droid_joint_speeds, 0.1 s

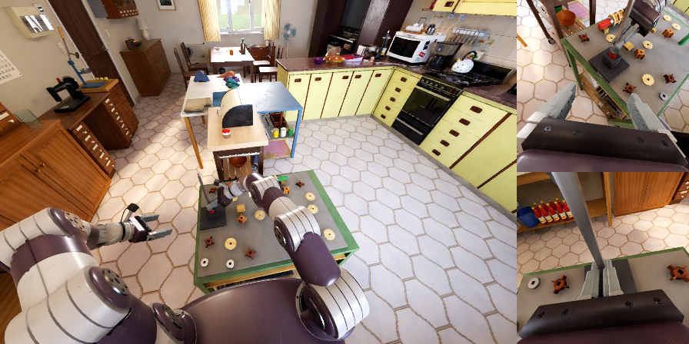R joints -15 73 16 48 -106 -55 -128, 570 131 133, 2 82 -57, 100 -2 1, 9. L joints 41 18 57 75 -116 -53 -141, 454 316 207, 47 -54 -70, -76 -65 0, 94. Torso joints 759. Base. Camera 24 -14 878, 69 -14 -71, -19 -98 0

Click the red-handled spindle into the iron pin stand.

[0.00, 0.04, -0.01, -0.03, 0.00, 0.00, 0.00, 1.00, 0.00, 0.00, 0.00, 0.00, 0.00, 0.00, 0.00, 0.00, 0.000, 0.000, 0.000, 0.00]
